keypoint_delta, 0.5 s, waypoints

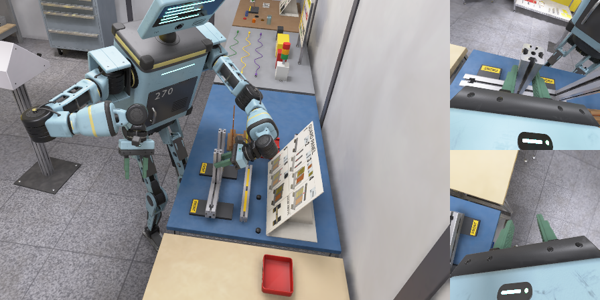R -255 814 852, -2 88 -47, -91 -21 -36, 48. L 29 884 1021, -86 50 9, 11 0 99, 30. Base. Camera 1043, 4 63 78, 100 -6 0

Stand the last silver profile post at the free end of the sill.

R500500500500500500500500500 L501499500503499518499499482 B500500500
